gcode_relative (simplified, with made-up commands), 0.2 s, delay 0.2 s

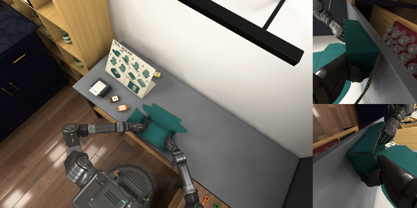R 507 -45 28, 63 3 -78, -11 99 -6, 6, tips 16 40 123, 20 61 125, 4 60 125, -13 59 122, -27 58 109. L 480 197 25, 74 9 -66, -12 99 1, 0, tips 14 -37 124, 21 -51 125, 4 -52 124, -12 -52 122, -28 -51 109. Base. Camera 147 -43 1374, 36 18 -91, 61 -79 8

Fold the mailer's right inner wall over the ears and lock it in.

T1 G91 G1 X-0.8 Y0.1 Z-0.2 A1.4 B-3.5 C0.1 S0.2
T1 M100 (thumb) -0.9 0.5 -0.5
T1 M100 (middle) -0.5 -1.3 -0.4
